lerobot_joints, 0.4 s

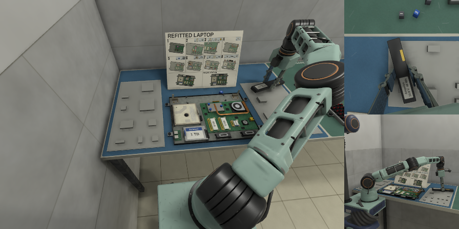R joints 58 68 59 42 -60 82 53, 558 -478 891, 4 -15 -99, -97 -26 0, 40. Torso joints 269. Base. Head -6 52. Camera -5 127 1398, 61 -6 -79, -10 -99 0
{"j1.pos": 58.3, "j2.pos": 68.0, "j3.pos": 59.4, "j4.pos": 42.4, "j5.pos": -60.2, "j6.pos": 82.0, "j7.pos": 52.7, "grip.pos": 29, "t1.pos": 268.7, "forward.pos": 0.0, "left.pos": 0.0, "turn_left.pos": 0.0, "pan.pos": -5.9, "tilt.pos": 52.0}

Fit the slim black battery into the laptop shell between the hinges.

{"j1.pos": 58.2, "j2.pos": 67.6, "j3.pos": 59.4, "j4.pos": 42.1, "j5.pos": -59.9, "j6.pos": 82.4, "j7.pos": 52.5, "grip.pos": 23, "t1.pos": 268.7, "forward.pos": 0.0, "left.pos": 0.0, "turn_left.pos": 0.0, "pan.pos": -5.9, "tilt.pos": 52.0}
